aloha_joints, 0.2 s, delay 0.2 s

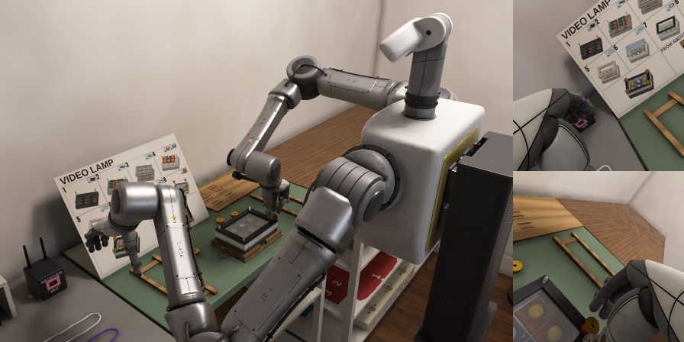R joints 95 21 -104 100 -94 96 -7, 462 -49 90, 0 -2 -100, 25 -97 2, 28, tips 15 29 134, 25 73 136, 7 72 135, -11 43 71. L joints 9 47 6 128 42 -93 25, 542 440 163, 0 -1 -100, -100 0 0, 104, tips 7 24 126, 25 -126 126, 7 -126 127, -11 -127 123. Torso joints 795. Base. Camera -246 914 830, 56 -70 -45, -78 -63 1
[0.160, 0.813, 0.100, 2.227, 0.732, -1.624, 0.441, 1.00, 0.007, 0.024, 0.126, 0.025, -0.126, 0.126, 0.007, -0.126, 0.127, -0.011, -0.127, 0.123, 1.660, 0.374, -1.814, 1.748, -1.648, 1.679, -0.129, 0.27, 0.015, 0.029, 0.134, 0.025, 0.073, 0.136, 0.007, 0.072, 0.135, -0.011, 0.043, 0.071, 0.795, 0.000, 0.000, 0.000]

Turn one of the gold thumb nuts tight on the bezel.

[0.157, 0.810, 0.096, 2.224, 0.726, -1.619, 0.438, 1.00, 0.007, 0.023, 0.126, 0.025, -0.126, 0.126, 0.007, -0.126, 0.127, -0.011, -0.126, 0.123, 1.764, 0.460, -1.919, 2.112, -2.164, 1.431, -0.629, 0.27, 0.015, 0.028, 0.134, 0.025, 0.073, 0.136, 0.007, 0.073, 0.135, -0.011, 0.043, 0.070, 0.797, 0.000, 0.000, 0.000]
